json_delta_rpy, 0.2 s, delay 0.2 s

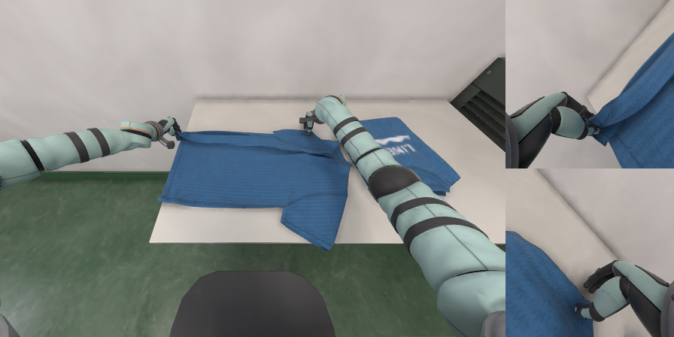R 721 -236 18, 0 0 -100, 100 -5 0, 28, tips 13 19 104, 18 59 105, 3 60 105. L 666 299 48, 34 -5 -94, -93 13 -35, 0, tips 13 -35 105, 19 -44 106, 3 -38 105. Base. Head 0 45. Camera 162 1 518, 58 0 -82, 0 -100 0

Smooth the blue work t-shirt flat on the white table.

{"right": {"position": {"x": 0.6, "y": 0.3, "z": -0.9}}}
